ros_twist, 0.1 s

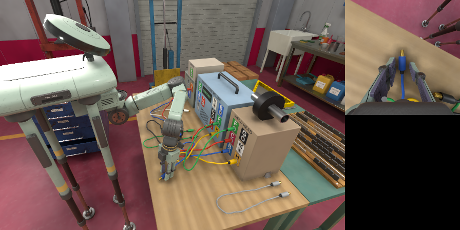R 313 -395 846, -15 -3 -99, -19 98 0, 35. Base. Camera 63 -882 1549, 41 71 -57, 86 -50 0

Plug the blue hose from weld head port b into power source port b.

twist: {linear: {x: -0.001, y: 0.003, z: 0.000}, angular: {x: 0.00, y: 0.00, z: 0.00}}
gripper: {position: 0.000}
cmd_vel: {linear: {x: 0.000, y: 0.000}, angular: {z: 0.00}}
